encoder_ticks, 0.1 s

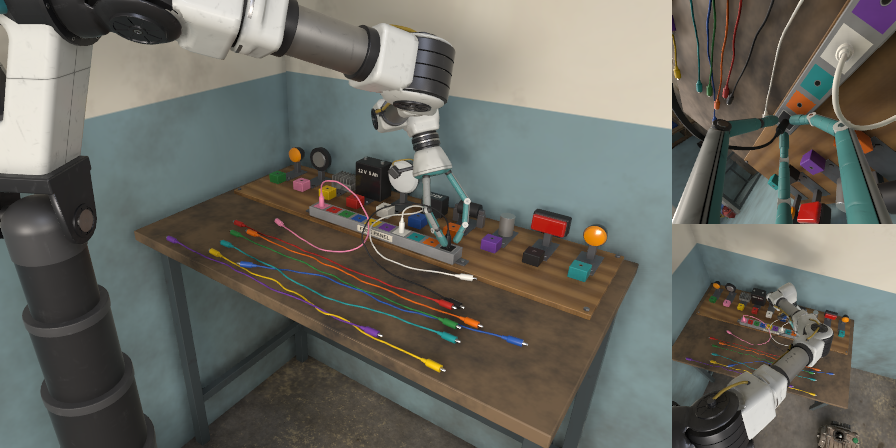R joints 54 59 -78 73 68 -93 44, 432 -610 56, -40 -27 -88, 84 -49 -23, 21, tips 0 -17 200, 14 8 199, -15 9 200. Torso joints 496. Base. Camera -589 -516 608, 88 13 -46, 14 -99 -1
2659,2722,1156,2881,2825,990,2544,21,0,-17,200,14,8,199,-15,9,200,496,0,0,2048

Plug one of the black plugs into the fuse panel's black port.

2630,2808,1196,2973,2863,1075,2542,20,0,-16,200,15,8,200,-14,9,199,496,0,0,2048
